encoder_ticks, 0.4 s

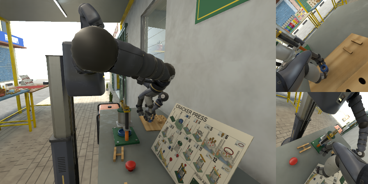R joints 105 82 -114 125 -57 70 100, 318 -266 251, 0 0 -100, -39 92 0, 43, tips 14 18 124, 24 76 126, 6 76 125, -10 40 66, -21 39 60. L joints 77 19 -117 63 112 -89 -152, 473 178 46, 0 0 -100, 98 -22 0, 21, tips 15 -27 124, 24 -63 125, 6 -61 125, -10 -40 61, -20 -39 55. Torso joints 841. Base. Camera 162 -871 466, 20 97 -17, 98 -20 1
3237,2981,746,3469,1394,2850,3190,43,14,18,124,24,76,126,6,76,125,-10,40,66,-21,39,60,2926,2262,714,2768,3326,1040,320,21,15,-27,124,24,-63,125,6,-61,125,-10,-40,61,-20,-39,55,841,0,0,2048

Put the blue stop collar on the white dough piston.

3237,2982,745,3469,1394,2849,3190,43,15,18,124,24,76,126,7,76,125,-10,40,66,-21,39,59,2973,2282,707,2862,3335,1035,358,5,16,-39,121,23,-56,123,6,-55,123,-10,-40,58,-21,-40,52,841,0,0,2048
